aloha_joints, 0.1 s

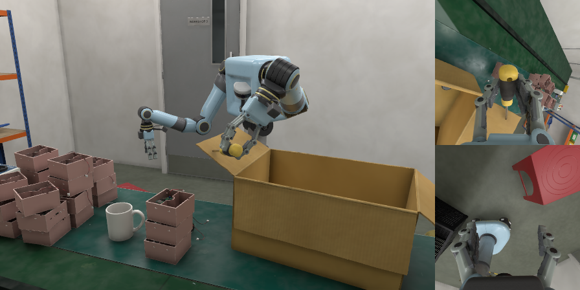R joints 30 0 86 0 -115 0, 509 -241 15, -4 0 -100, 0 -100 0, 104. L joints 66 60 43 53 -90 -145, 542 744 321, 59 -5 -80, 77 -27 58, 31. Torso joints 395. Camera 926 1475 576, -41 -87 -28, -90 43 0
[1.146, 1.043, 0.752, 0.933, -1.571, -2.531, 0.30, 0.515, 0.002, 1.507, 0.005, -2.006, 0.002, 1.00, 0.395]

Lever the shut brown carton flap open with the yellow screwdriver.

[1.100, 0.995, 0.774, 0.914, -1.532, -2.626, 0.17, 0.515, 0.002, 1.507, 0.006, -2.006, 0.002, 1.00, 0.395]
